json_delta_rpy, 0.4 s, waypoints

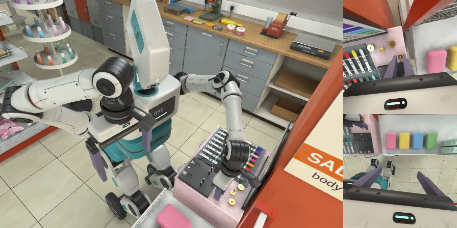R 336 -285 307, 0 0 -100, 0 -100 0, 128. L 519 -18 34, 0 0 -100, 9 -100 0, 20. Base. Camera 645 -452 785, -51 54 -67, 69 72 6

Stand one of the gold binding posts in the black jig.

{"right": {"position": {"x": -0.1, "y": 0.2, "z": 0.2}}, "left": {"position": {"x": 0.0, "y": 0.0, "z": -8.0}, "rotation": {"roll": -0.1, "pitch": 0.0, "yaw": -0.5}}, "base": {"forward": -0.2, "left": 0.0, "turn_left": 0.0}}
